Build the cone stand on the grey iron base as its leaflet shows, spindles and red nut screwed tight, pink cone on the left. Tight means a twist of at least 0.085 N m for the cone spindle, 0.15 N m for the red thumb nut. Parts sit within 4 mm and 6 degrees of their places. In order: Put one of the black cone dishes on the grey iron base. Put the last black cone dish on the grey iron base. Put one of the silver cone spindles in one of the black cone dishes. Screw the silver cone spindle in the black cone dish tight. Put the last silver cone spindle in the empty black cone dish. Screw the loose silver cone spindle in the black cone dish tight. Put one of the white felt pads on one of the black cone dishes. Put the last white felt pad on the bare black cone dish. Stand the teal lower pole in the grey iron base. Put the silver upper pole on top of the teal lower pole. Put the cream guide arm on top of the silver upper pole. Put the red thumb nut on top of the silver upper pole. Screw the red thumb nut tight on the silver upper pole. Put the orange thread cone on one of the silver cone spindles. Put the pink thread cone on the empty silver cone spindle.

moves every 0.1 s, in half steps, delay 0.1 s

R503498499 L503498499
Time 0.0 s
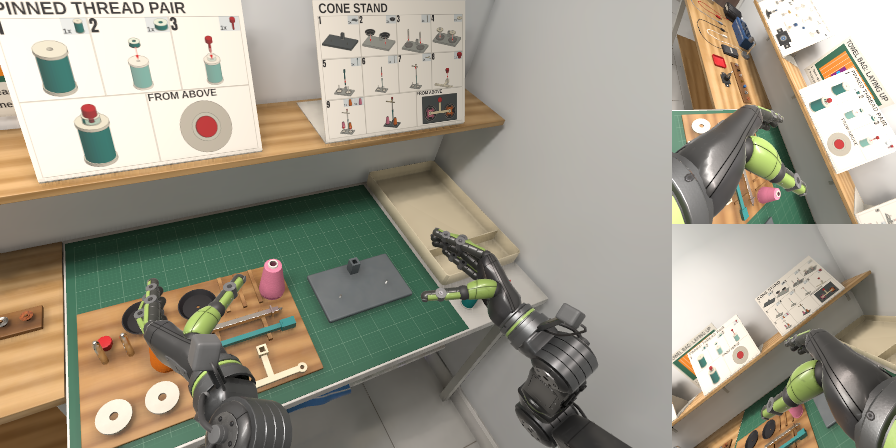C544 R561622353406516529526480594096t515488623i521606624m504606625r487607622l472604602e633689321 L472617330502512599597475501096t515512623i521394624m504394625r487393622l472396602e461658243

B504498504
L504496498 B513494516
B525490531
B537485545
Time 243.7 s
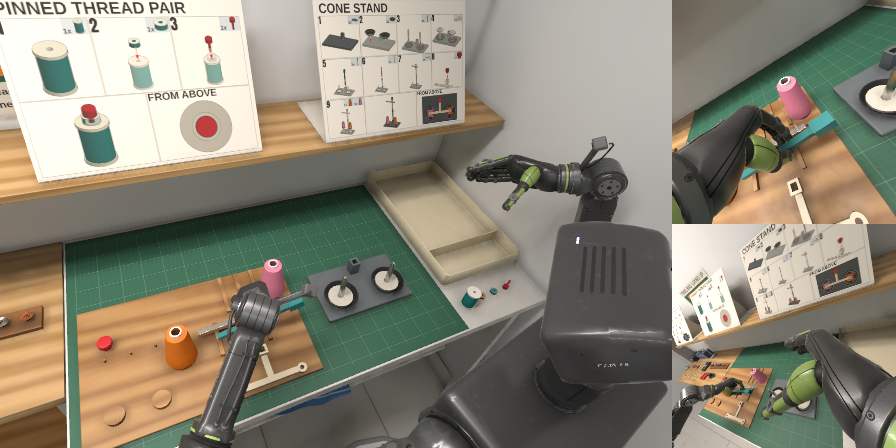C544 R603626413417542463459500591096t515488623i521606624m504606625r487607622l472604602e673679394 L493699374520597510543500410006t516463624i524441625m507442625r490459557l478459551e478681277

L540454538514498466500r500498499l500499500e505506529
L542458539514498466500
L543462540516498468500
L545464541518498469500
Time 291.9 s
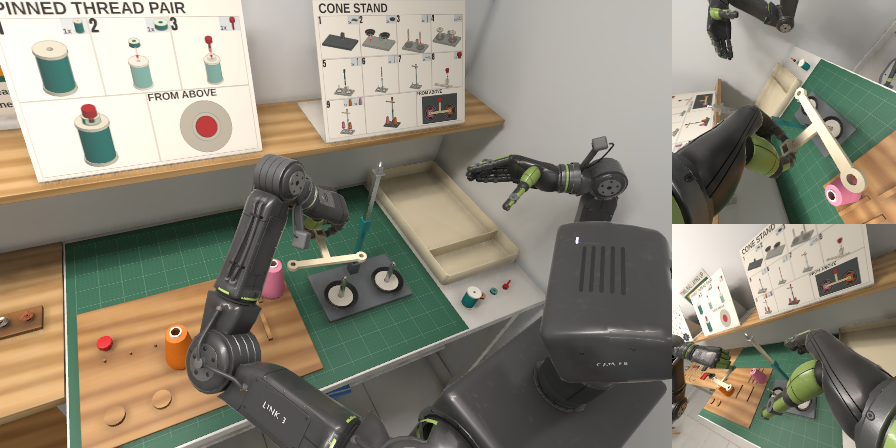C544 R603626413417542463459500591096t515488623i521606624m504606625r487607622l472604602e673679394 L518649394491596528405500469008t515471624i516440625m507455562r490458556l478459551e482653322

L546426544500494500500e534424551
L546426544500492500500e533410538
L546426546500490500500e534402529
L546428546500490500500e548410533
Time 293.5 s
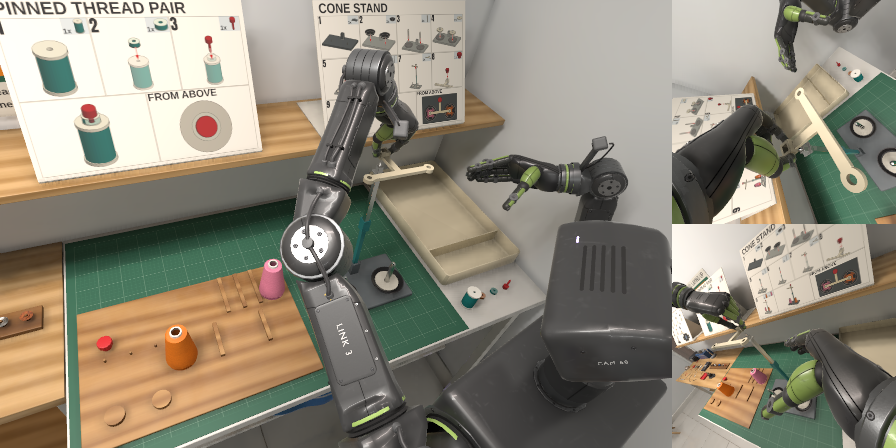C544 R603626413417542463459500591096t515488623i521606624m504606625r487607622l472604602e673679394 L545617423488596523410500456008t515471624i516440625m507455562r490458556l478459551e512610343

hold
L499498494
hold
L499498494
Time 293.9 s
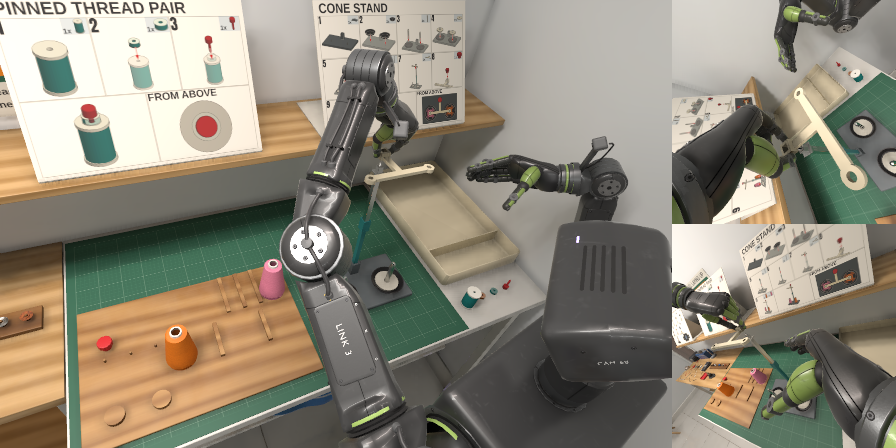C544 R603626413417542463459500591096t515488623i521606624m504606625r487607622l472604602e673679394 L545617423488596523410500456008t515470624i515439625m507455562r490457556l478459551e512610343

hold
hold
L499498494503502499500
L500500493507504500500e484502495
L498500492
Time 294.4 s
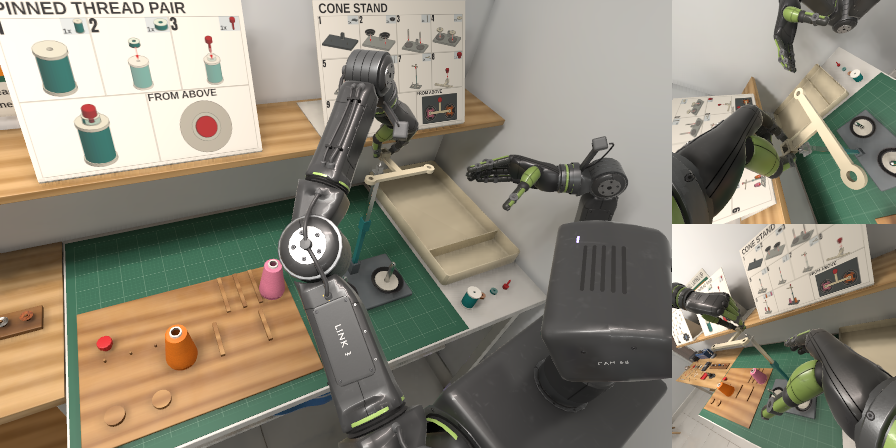C544 R603626414417542463459500591096t515488623i521606624m504606625r487607622l472604602e673679394 L545617422488596524410500456008t515470624i515439625m507455562r490457556l478459551e511611343

L497500493504502500500e488498492
L500506496e492502495
L500512496
L500510496
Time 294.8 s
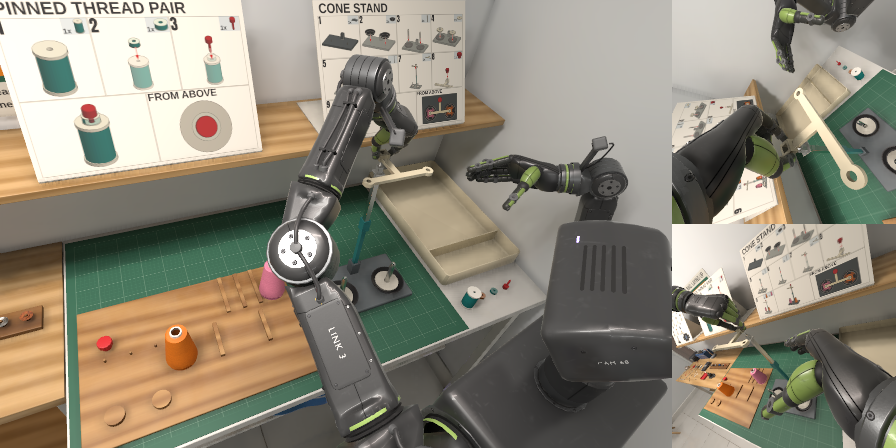C544 R603626413417542463459500591096t515488623i521606624m504606625r487607622l472604602e673679394 L545618422488595528409501458008t515470624i515439625m507455562r490457556l478459551e508611341

hold
hold
hold
L499498497501500498500
L498498499504502498500
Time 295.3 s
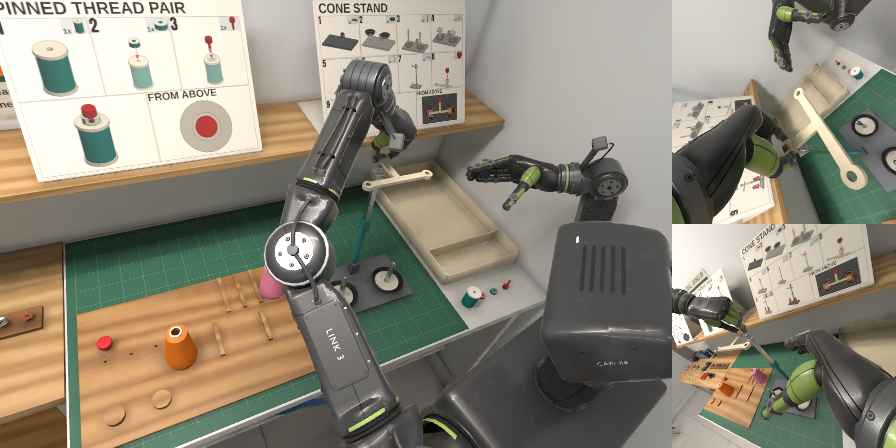C544 R603626413417542463459500591096t515488623i521606624m504606625r487607622l472604602e673679395 L545620422489595528409501458008t515470624i515439625m507455562r490457556l478459551e507612341

hold
L498500496
hold
L500502496
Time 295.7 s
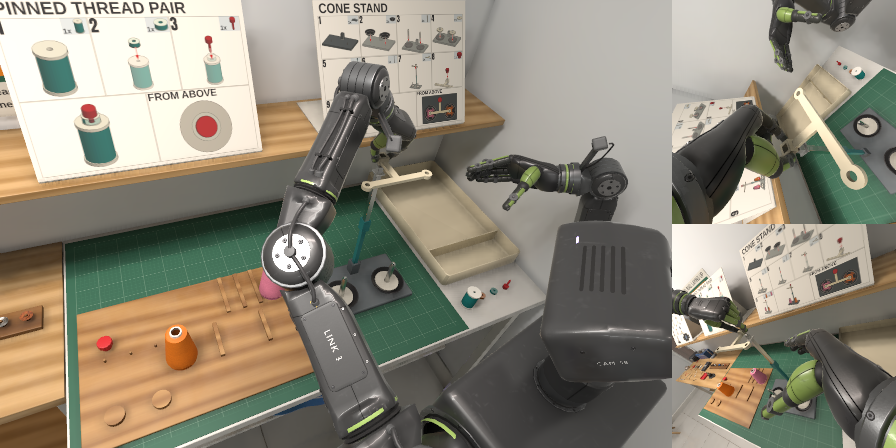C544 R603626413417542463459500591096t515488623i521606624m504606625r487607622l472604602e673679395 L545620422490595529409503459008t515470624i515439625m507455562r490457556l478459551e506613341

L500502496
L499502497
L499502497
hold
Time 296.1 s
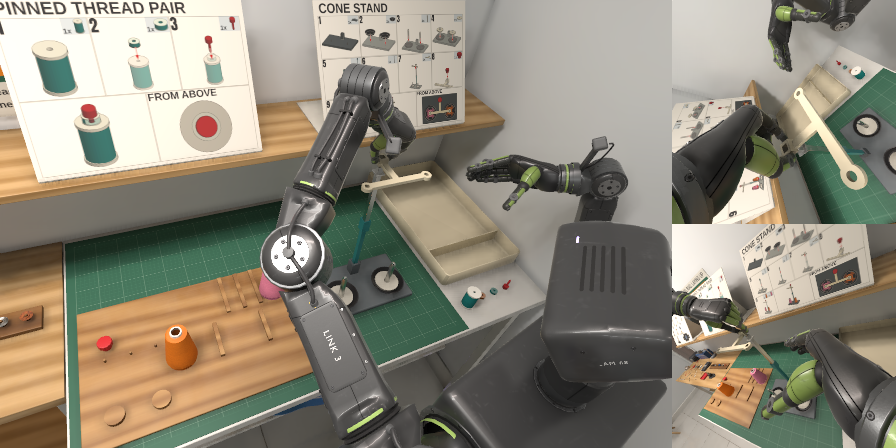C544 R603626413417542463459500591096t515488623i521606624m504606625r487607622l472604602e673679395 L545621422490595529409503459008t515470624i515439625m507455562r490457556l478459551e506613341

L499500497
L499502497
L500504496
L500506496
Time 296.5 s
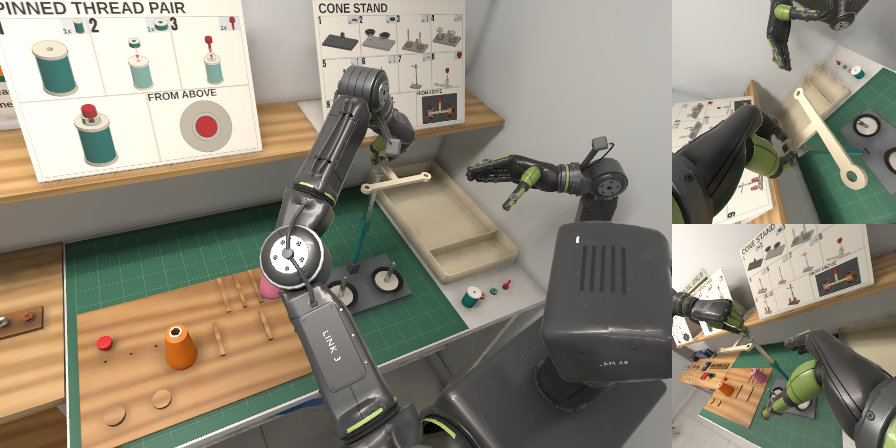C544 R603626413417542463459500591096t515488623i521606624m504606625r487607622l472604602e673679395 L545622422490595529409503459008t515470624i515439625m507455562r490457556l478459551e506614341

L498508496
L498508496
L499508497t502481494
L500506496
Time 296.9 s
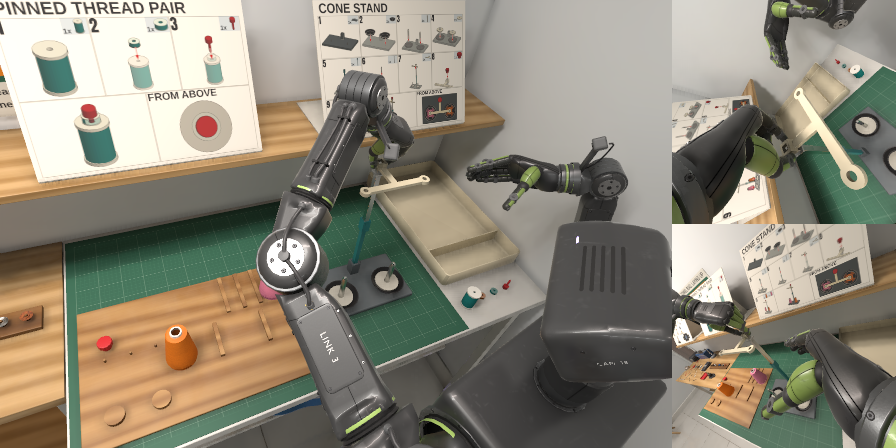C544 R603626413417542463459500591096t515488623i521606624m504606625r487607622l472604602e673679395 L545624422490595529409503459008t515470624i515439625m507455562r490457556l478459551e504616341

L500506496
L499508497
L499508497
L499504497
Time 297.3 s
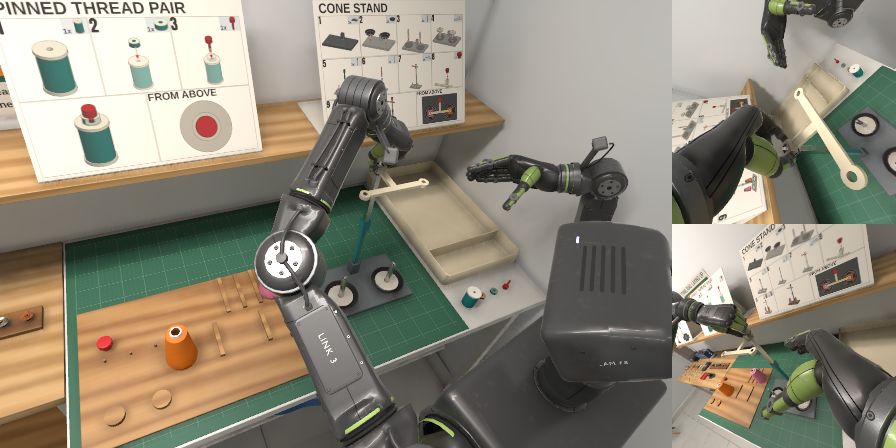C544 R603626413417542463459500591096t515488623i521606624m504606625r487607622l472604602e673679395 L545626422490595529409503459008t515470624i515439625m507455562r490457556l478459551e504617341

L498502496
L499502494
L500504496
L499498497
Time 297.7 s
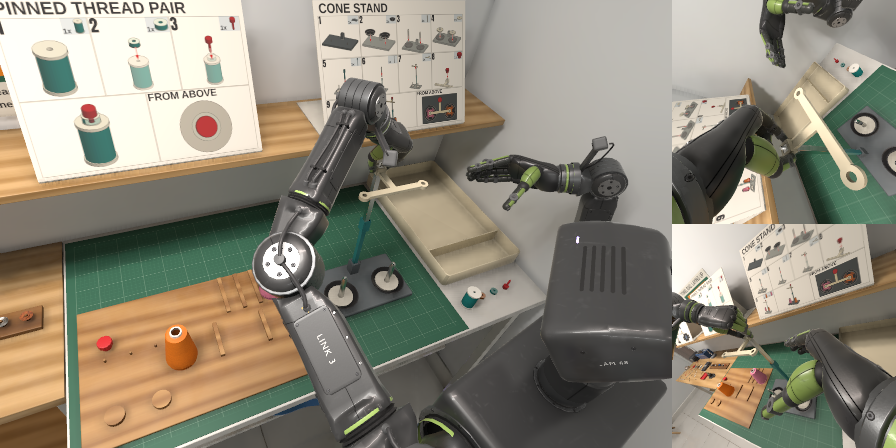C544 R603626413417542463459500591096t515488623i521606624m504606625r487607622l472604602e673679395 L545627422490595530409503459008t515470624i515439625m507455562r490457556l478459551e503618341

hold
hold
hold
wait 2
Lt501482494i503518493
